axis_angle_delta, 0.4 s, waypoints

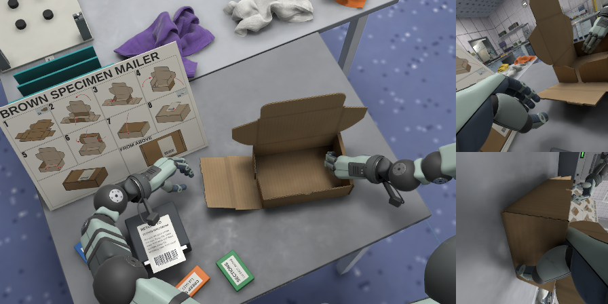R 512 -110 24, 64 -8 -76, 14 99 1, 18, tips 13 24 105, 17 54 106, 4 55 105, -10 55 102. L 547 269 81, -9 -54 -84, -71 62 -33, 19, tips 13 -24 104, 18 -55 105, 3 -55 105, -11 -56 102. Base. Camera 78 274 1287, 39 -9 -92, -27 -96 -2

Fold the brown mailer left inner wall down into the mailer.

right position: -0.1 -0.1 -0.7; rotation: -0.02 0.02 1.00 2.5; gripper: 0.7; thumb: 0.0 0.6 0.0; index: 0.0 -0.6 0.0; middle: 0.0 -0.5 0.0; ring: 0.0 -0.4 0.1
left position: -1.9 -0.8 -0.9; rotation: -0.10 0.40 0.91 7.5; gripper: 1.9; thumb: -0.1 0.0 0.0; index: 0.0 0.0 0.0; middle: 0.0 0.0 0.0
